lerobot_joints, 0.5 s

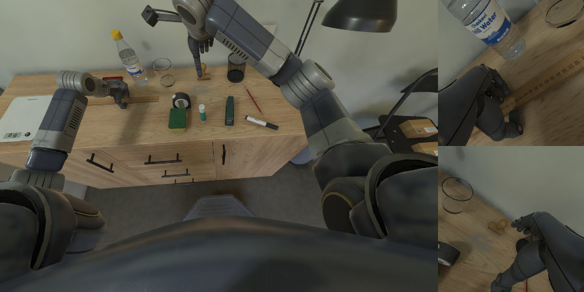R joints 3 80 -59 76 37 -99 56, 577 25 186, 0 0 -100, 100 0 0, 96, tips 15 -12 123, 21 106 124, 4 106 125, -13 107 122, -28 104 102. L joints 59 58 -70 76 48 -61 9, 598 362 -4, 0 0 -100, -100 0 0, 17, tips 17 -23 107, 17 -68 108, 6 -43 74, -10 -40 66, -22 -39 60. Torso joints 495. Camera 95 -4 534, 43 -3 -90, -8 -100 0
{"right_j1.pos": 2.5, "right_j2.pos": 79.9, "right_j3.pos": -58.8, "right_j4.pos": 76.4, "right_j5.pos": 37.1, "right_j6.pos": -98.5, "right_j7.pos": 55.5, "right_grip.pos": 100, "right_thumb_x.pos": 14.9, "right_thumb_y.pos": -12.0, "right_thumb_z.pos": 123.1, "right_index_x.pos": 21.1, "right_index_y.pos": 105.6, "right_index_z.pos": 124.2, "right_middle_x.pos": 3.9, "right_middle_y.pos": 106.3, "right_middle_z.pos": 125.3, "right_ring_x.pos": -12.6, "right_ring_y.pos": 106.7, "right_ring_z.pos": 121.6, "right_little_x.pos": -28.2, "right_little_y.pos": 104.3, "right_little_z.pos": 102.2, "left_j1.pos": 59.3, "left_j2.pos": 57.5, "left_j3.pos": -70.2, "left_j4.pos": 76.0, "left_j5.pos": 47.6, "left_j6.pos": -61.4, "left_j7.pos": 9.1, "left_grip.pos": 18, "left_thumb_x.pos": 16.5, "left_thumb_y.pos": -23.4, "left_thumb_z.pos": 106.8, "left_index_x.pos": 17.1, "left_index_y.pos": -68.1, "left_index_z.pos": 107.7, "left_middle_x.pos": 6.0, "left_middle_y.pos": -43.4, "left_middle_z.pos": 74.4, "left_ring_x.pos": -10.1, "left_ring_y.pos": -39.9, "left_ring_z.pos": 66.2, "left_little_x.pos": -21.6, "left_little_y.pos": -39.3, "left_little_z.pos": 59.6, "t1.pos": 494.7}

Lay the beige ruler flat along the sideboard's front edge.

{"right_j1.pos": 2.6, "right_j2.pos": 79.9, "right_j3.pos": -58.8, "right_j4.pos": 76.4, "right_j5.pos": 37.1, "right_j6.pos": -98.6, "right_j7.pos": 55.5, "right_grip.pos": 100, "right_thumb_x.pos": 14.9, "right_thumb_y.pos": -12.0, "right_thumb_z.pos": 123.1, "right_index_x.pos": 21.1, "right_index_y.pos": 105.6, "right_index_z.pos": 124.2, "right_middle_x.pos": 3.9, "right_middle_y.pos": 106.3, "right_middle_z.pos": 125.3, "right_ring_x.pos": -12.6, "right_ring_y.pos": 106.7, "right_ring_z.pos": 121.6, "right_little_x.pos": -28.2, "right_little_y.pos": 104.3, "right_little_z.pos": 102.2, "left_j1.pos": 59.2, "left_j2.pos": 58.0, "left_j3.pos": -69.9, "left_j4.pos": 76.4, "left_j5.pos": 47.9, "left_j6.pos": -62.4, "left_j7.pos": 9.3, "left_grip.pos": 2, "left_thumb_x.pos": 17.6, "left_thumb_y.pos": -27.4, "left_thumb_z.pos": 105.3, "left_index_x.pos": 18.1, "left_index_y.pos": -63.3, "left_index_z.pos": 106.1, "left_middle_x.pos": 6.0, "left_middle_y.pos": -43.5, "left_middle_z.pos": 69.2, "left_ring_x.pos": -10.1, "left_ring_y.pos": -39.9, "left_ring_z.pos": 60.9, "left_little_x.pos": -21.1, "left_little_y.pos": -39.4, "left_little_z.pos": 55.4, "t1.pos": 494.6}
